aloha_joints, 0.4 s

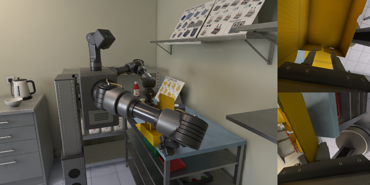R joints 78 56 -116 123 -23 -1 -36, 375 -171 884, 2 70 -71, -1 -71 -70, 0. L joints 100 27 -117 122 -58 -4 -88, 423 150 930, -1 -14 -99, -100 0 1, 49. Torso joints 774. Base. Camera -37 -1055 1479, 29 92 -25, 95 -30 -1
[1.741, 0.468, -2.034, 2.131, -1.019, -0.065, -1.542, 0.44, 1.366, 0.984, -2.029, 2.155, -0.404, -0.013, -0.625, 0.00, 0.774, 0.000, 0.000, 0.000]

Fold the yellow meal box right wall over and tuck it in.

[1.720, 0.462, -2.043, 2.116, -1.010, -0.087, -1.553, 0.42, 1.376, 0.930, -1.990, 2.091, -0.316, -0.032, -0.589, 0.40, 0.774, 0.000, 0.000, 0.001]
